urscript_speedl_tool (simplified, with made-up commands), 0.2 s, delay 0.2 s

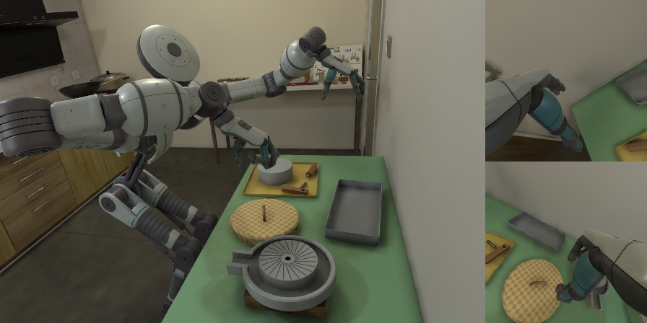R -5 449 909, 2 100 3, 91 -1 -41, 39, tips 22 15 150, 24 92 137, 8 55 94. L 368 371 1340, 0 100 0, -96 0 29, 119, tips 22 14 152, 30 -130 154, 6 -130 154. Camera 678, -4 42 91, 99 10 0

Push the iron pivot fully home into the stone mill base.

right: speedl(in_tool([0.163, 0.027, 0.119, -0.03, 0.07, 0.22]), a=5)
right: rq_move(212)
right: set_thumb([0.000, 0.030, 0.002])
right: set_index([0.006, -0.010, 0.002])
right: set_middle([0.000, 0.000, 0.000])
left: speedl(in_tool([0.000, 0.000, 0.000, 0.00, 0.00, 0.00]), a=5)
left: rq_move(0)
left: set_thumb([0.000, 0.000, 0.000])
left: set_index([0.000, 0.000, 0.000])
left: set_middle([0.000, 0.000, 0.000])
